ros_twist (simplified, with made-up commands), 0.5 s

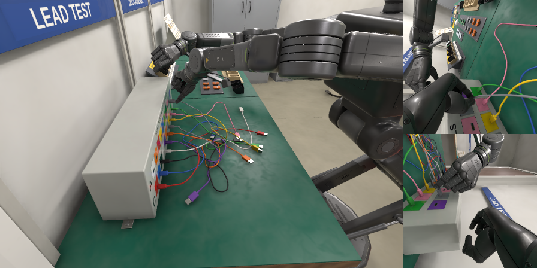R 732 -198 174, 80 29 -52, -9 92 37, 6, tips 17 31 106, 18 62 108, 6 43 74, -10 40 66, -21 39 59. L 636 -102 95, 55 0 -83, 1 100 0, 0, tips 15 -44 124, 17 -51 125, 6 -45 63, -10 -43 56, -22 -42 51. Base. Camera 572 622 431, -2 -83 -56, -100 4 -2

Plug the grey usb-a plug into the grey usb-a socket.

right_twist: {linear: {x: 0.003, y: -0.001, z: -0.003}, angular: {x: 0.00, y: 0.00, z: 0.00}}
right_gripper: {position: 0.006}
right_thumb: {thumb_x: 0.000, thumb_y: 0.000, thumb_z: 0.000}
right_index: {index_x: 0.000, index_y: 0.000, index_z: 0.000}
right_middle: {middle_x: 0.000, middle_y: 0.000, middle_z: 0.000}
right_ring: {ring_x: 0.000, ring_y: 0.000, ring_z: 0.000}
right_little: {little_x: 0.000, little_y: 0.000, little_z: 0.000}
left_twist: {linear: {x: -0.013, y: -0.001, z: 0.004}, angular: {x: 0.00, y: 0.00, z: 0.00}}
left_gripper: {position: 0.000}
left_thumb: {thumb_x: 0.000, thumb_y: 0.000, thumb_z: 0.000}
left_index: {index_x: 0.000, index_y: 0.000, index_z: 0.000}
left_middle: {middle_x: 0.000, middle_y: 0.000, middle_z: 0.000}
left_ring: {ring_x: 0.000, ring_y: 0.000, ring_z: 0.000}
left_little: {little_x: 0.000, little_y: 0.000, little_z: 0.000}
cmd_vel: {linear: {x: 0.001, y: 0.000}, angular: {z: 0.000}}
